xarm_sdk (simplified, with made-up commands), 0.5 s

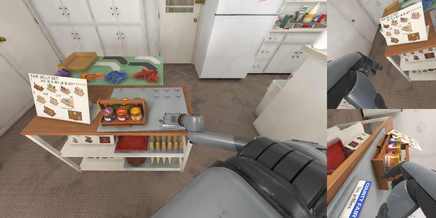R 493 -352 95, 59 -39 -71, 60 79 7, 71, tips 17 -13 122, 29 105 124, 6 44 75, -13 40 66. L 416 421 445, 0 0 -100, -100 0 0, 96, tips 17 13 122, 29 -106 123, 6 -107 125, -18 -107 121. Base. Head -35 46. Camera 117 -46 691, 57 -40 -72, -57 -82 0
right.set_servo_cartesian([492.5, -351.8, 94.6, 174.3, 44.8, 138.8])
right.set_gripper_position(627)
right.move_thumb(17.2, -12.8, 121.9)
right.move_index(29.0, 105.3, 123.7)
right.move_middle(5.6, 43.8, 74.9)
right.move_ring(-13.1, 40.0, 66.3)
left.set_servo_cartesian([416.0, 421.1, 444.7, 180.0, 0.0, -90.0])
left.set_gripper_position(850)
left.move_thumb(16.8, 12.7, 122.0)
left.move_index(29.1, -106.0, 123.5)
left.move_middle(5.6, -106.9, 124.6)
left.move_ring(-18.0, -107.0, 121.0)
base.move(0.0, 0.0, 0.0)
head.move(-34.7, 46.1)

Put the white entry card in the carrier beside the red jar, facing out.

right.set_servo_cartesian([495.9, -355.2, 75.7, 174.3, 44.8, 138.7])
right.set_gripper_position(548)
right.move_thumb(17.2, -10.4, 122.4)
right.move_index(28.6, 100.9, 124.8)
right.move_middle(5.6, 43.8, 75.9)
right.move_ring(-13.1, 40.0, 67.3)
left.set_servo_cartesian([415.8, 421.0, 444.9, 180.0, 0.0, -90.0])
head.move(-34.7, 46.0)
